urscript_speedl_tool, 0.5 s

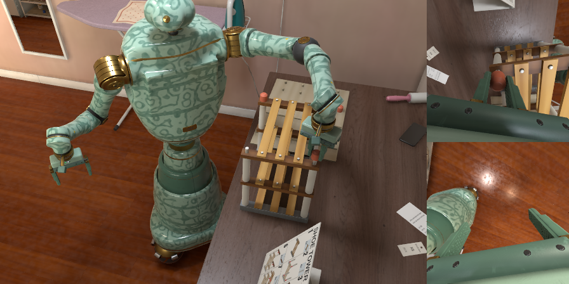R -575 1185 1048, 0 100 0, -92 0 -38, 110. L 296 943 907, 0 100 0, -80 0 60, 26. Base. Camera 1305, -2 70 72, 100 3 0

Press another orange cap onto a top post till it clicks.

speedl(in_tool([0.000, 0.000, 0.000, 0.00, 0.00, 0.00]), a=5) # right
rq_move(0) # right
speedl(in_tool([-0.010, 0.002, 0.021, 0.00, 0.00, 0.00]), a=5) # left
rq_move(255) # left
set_base([0.000, 0.000, 0.000])
